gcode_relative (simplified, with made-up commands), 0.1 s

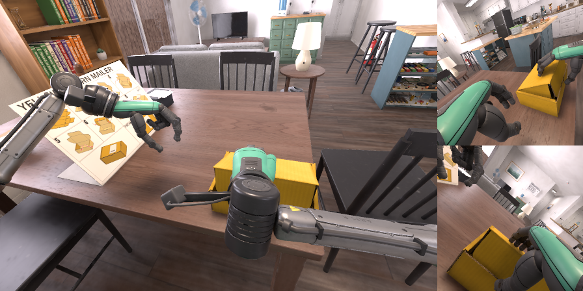R 503 88 863, 41 6 -91, 90 13 42, 76, tips 15 1 124, 21 92 125, 3 91 125, -13 89 122, -27 90 109. L 539 287 915, -6 -41 -91, -73 64 -24, 33, tips 15 -23 125, 24 -71 125, 6 -71 125, -10 -40 66, -21 -39 59. Base. Head 18 22. Camera 209 28 1186, 75 29 -60, 30 -95 -8

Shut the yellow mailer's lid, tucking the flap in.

T1 G91 G1 X-2.7 Y-0.5 Z-0.4 A-0.2 B3.7 C-0.1 S75.5
T2 G91 G1 X0.0 Y0.0 Z0.0 A0.0 B0.0 C0.0 S32.5
